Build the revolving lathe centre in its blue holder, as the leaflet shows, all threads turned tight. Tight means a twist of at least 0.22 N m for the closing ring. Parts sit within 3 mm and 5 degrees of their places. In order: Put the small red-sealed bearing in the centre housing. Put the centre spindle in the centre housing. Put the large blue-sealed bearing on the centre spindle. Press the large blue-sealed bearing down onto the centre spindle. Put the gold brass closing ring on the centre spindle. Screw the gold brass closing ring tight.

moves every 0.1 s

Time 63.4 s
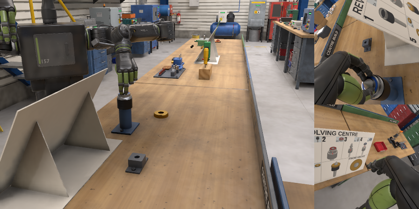C520 R387525474500600501540501408096t515488623i521606624m504606625r487607622l472604602e310512491 L466578509500600499478501598019t514469624i524433625m506437624r490458561l478460556e507532595

L500494503501500500500t501496499i500503499
Lt500499500i500501500
L499497501t499503500i500496501m500500499
Lt499506501i500495501m500498499
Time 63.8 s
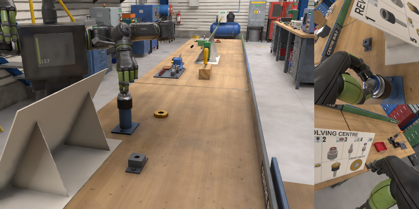C520 R388524474500600500540500409096t515488623i521606624m504606625r487607622l472604602e310512491 L466576509500600500478500598017t515468623i524435625m506437624r490458561l478460556e507531596

hold
Lt500504501m500496501r500500502l500500502
Lt500503500r500501503l500501503
Lm500497501r500501503l501501503
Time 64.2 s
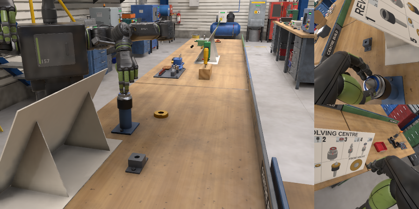C520 R387525474500600500540500409096t515488623i521606624m504606625r487607622l472604602e310512491 L466576509500600500478500598026t514473624i524431626m506433624r490459563l478460557e507531596

Lt501502500r500501503
L499500501
L499501501t501500501i500501500l500500501
Lt501493499i500504499m500503499r500500499l501500500
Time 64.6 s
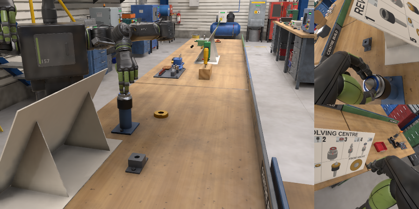C520 R387525474500600500540500409096t515488623i521606624m504606625r487607622l472604602e310512491 L466577509500600500478500598028t515475624i524432626m506432625r490460566l479461559e507531596

Lt500497500i500503500m500503501r500500501l500500501
Lt500491498i500505499m500504499r500500499l500500499
Lt499501501i500501501m500501501r500500501l500500501
Lt500492498i500504499m500503499r500500499l500500499
Lt500504501i500499500m500499501r500500501l500500501
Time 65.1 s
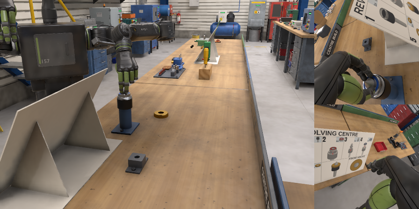C520 R387525474500600500540500409096t515488623i521606624m504606625r487607622l472604602e310512491 L466577509500600500478500598018t515469624i524436625m506436625r490460566l479461559e507531596

L500503501
L500506501
L498506501500500496500e498497494
L498507501501500493500i500498501
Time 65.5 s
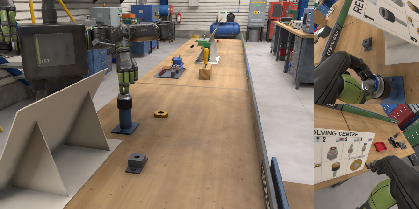C520 R387525474500600500540500408096t515488623i521606624m504606625r487607622l472604602e310512491 L466578509502600499478502598020t515471624i523436625m506436625r490460566l478461560e507531595

L499508501499500498500
L501509502498500505500i501497501
L502510502499500509500
L502511502501500509500i501496501m500499501
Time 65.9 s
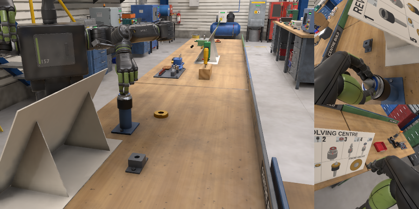C520 R387524474500600500540500409096t515488623i521606624m504606625r487607622l472604602e310512491 L466578509499600496478504597022t514472624i524436625m506435625r490460566l478461560e507532597

L500511501503500503500
L499511501505500496500
L498511501504500491500i500496501
L498511502501499491500
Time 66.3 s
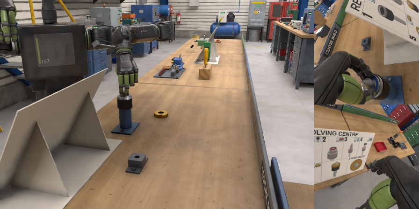C520 R387525474500600500540500408096t515488623i521606624m504606625r487607622l472604602e310512491 L466580509502600499478501598021t515472624i524436625m506435625r490460566l478461560e507532595

L499511502499499498500t500499500m501498501
L502512503498500505500i501496501
L503513502499500507500i501496501
L502513501501500506500m500499501
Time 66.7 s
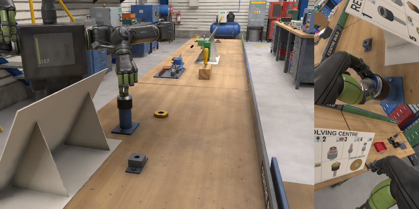C520 R387524474500600500540500409096t515488623i521606624m504606625r487607622l472604602e310512491 L466580509500600496478504597023t515471624i524434626m507434625r490460566l478461560e507533597

L501513501502500502500t501500501
L500512501502500498500
Li500502499
L500512501502500499500i500503499
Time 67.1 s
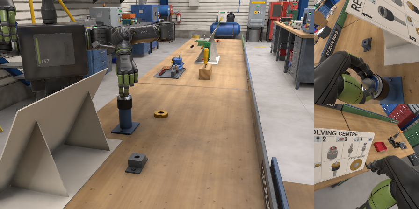C520 R387524474500600500540500409096t515488623i521606624m504606625r487607622l472604602e310512491 L466580509500600497478503597023t514472624i524432626m506434625r490460566l478461560e507533596

Lm500499501
Lt502500501
hold
L500513502501500496500
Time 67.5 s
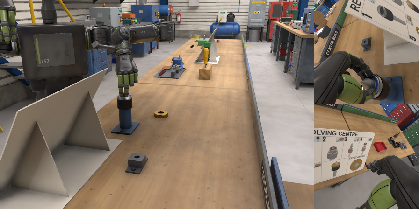C520 R387524474500600500540500409096t515488623i521606624m504606625r487607622l472604602e310512491 L466580509501600498478502598022t514472625i524434625m506434625r490460566l478461560e507532595

L500514502502500493500
L500515502500499498500t502500500
L502515502498499506500
L503516502498500510500
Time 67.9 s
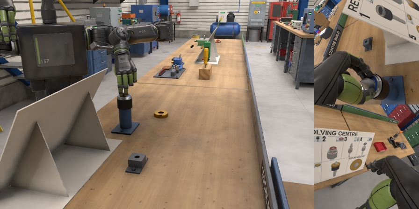C520 R387524474500600500540500409096t515488623i521606624m504606625r487607622l472604602e310512491 L466580509502600497477504597023t514472624i524435625m506434626r490460566l478461560e507533595

L503516502500501509500m500501500
L502517501503500502500t504499500
L500516501504499496500
L500516501503500496500
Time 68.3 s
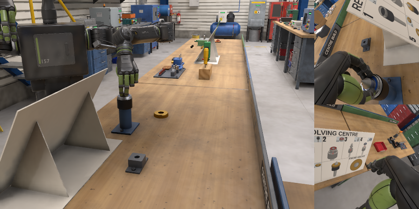C520 R387524474500600500540500408096t515488623i521606624m504606625r487607622l472604602e310512491 L466580509499600498478502597023t514473624i524435625m506434625r490460566l478461560e507533596

L500516502501500499500
Lt502496500i499501500m500501500r500500499l501500499e500501501
Lt502491498i499503499m500503499r500500497l501500498
Lt502486497i499506499m500506498l501500497
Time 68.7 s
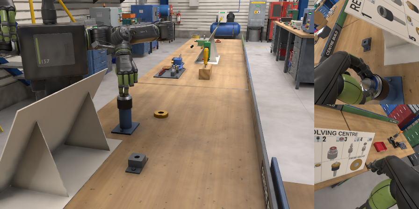C520 R387524474500600500540500409096t515488623i521606624m504606625r487607622l472604602e310512491 L466580509500600497478503598022t514472624i523435625m506435625r490460565l479461559e507532596

Lt502486497r500500497
Lt502485496i500504499m500507498r500500497l501500497
L501516501500500500500r500500497
L501516502499500500500t502487497i500502499m500506498r500500497l500500498
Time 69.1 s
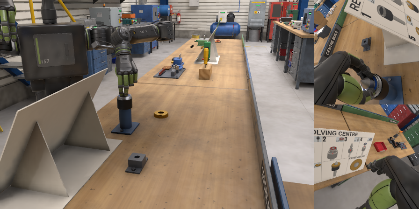C520 R387524474500600500540500409096t515488623i521606624m504606625r487607622l472604602e310512491 L466580509500600498478502597020t514472624i523439624m506435625r490460562l479461556e507532596

L502517501499500504500t502489498i500501500m500505499r500500497l500500498
L503517501500500507500l500500498
L502517500503500503500r500499497l500499498
L501517500505500496500t502494499i499500500m500504499l500499498
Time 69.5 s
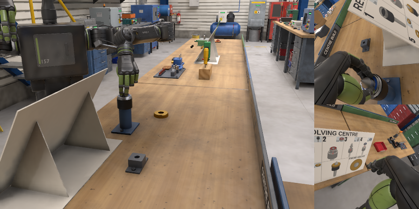C520 R387524475500600500540500409096t515488623i521606624m504606625r487607622l472604602e310512491 L466580509496600497478502598017t514469623i524439624m507435624r490460559l479460553e508533597

L500517501503499493500
L500517501501499495500t501495499i500499500r499499499l500499499
L501517501500500499500t501494499
L502517501500500502500t502492499i500501500m499505499r500499499l500499499
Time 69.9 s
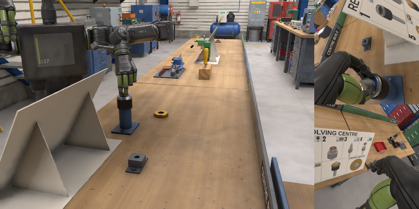C520 R387524475500600500540500409096t515488623i521606624m504606625r487607622l472604602e310512491 L466580509502600498478502597017t514469623i523439624m507435625r490459557l478459552e507532595

Lt502489498i500502499m499507498r500498499
L502517501t502487497i499504499
Li499503499
Lt502488497
L502517501501500501500t502489498
